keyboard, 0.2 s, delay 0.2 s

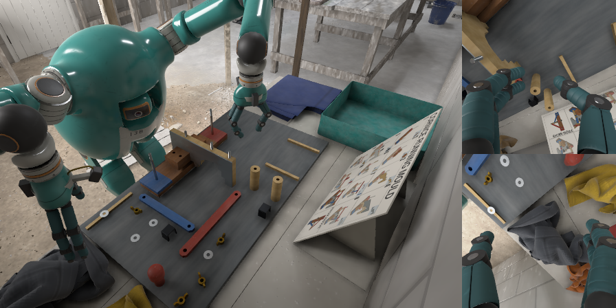R -317 485 338, -1 100 1, 32 1 -95, 126, tips 0 -75 146, 12 74 147, -12 74 147. L 43 505 661, -1 100 0, 95 1 30, 40, tips 0 30 146, 12 -28 147, -12 -28 147. Base. Camera 686, -1 67 74, 100 2 0

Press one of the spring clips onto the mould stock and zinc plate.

L> d23 f10 s37 q9
